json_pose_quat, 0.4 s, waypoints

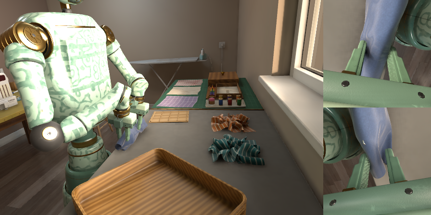R 257 -61 51, -16 16 -97, 99 -3 -17, 27. L 261 55 52, -18 -8 -98, -98 3 18, 35. Base. Camera 670 -792 454, -28 90 -33, 96 27 -8
{"right": {"position": [0.257, -0.061, 0.051], "rotation": [0.113, -0.719, -0.686, 0.004], "gripper": 0.027}, "left": {"position": [0.261, 0.055, 0.052], "rotation": [0.093, 0.697, -0.710, -0.034], "gripper": 0.035}, "base": [0.000, 0.000, 0.000]}

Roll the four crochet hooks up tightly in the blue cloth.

{"right": {"position": [0.270, -0.061, 0.044], "rotation": [0.081, -0.719, -0.690, -0.024]}, "left": {"position": [0.274, 0.054, 0.045], "rotation": [0.061, 0.698, -0.714, -0.004], "gripper": 0.032}}
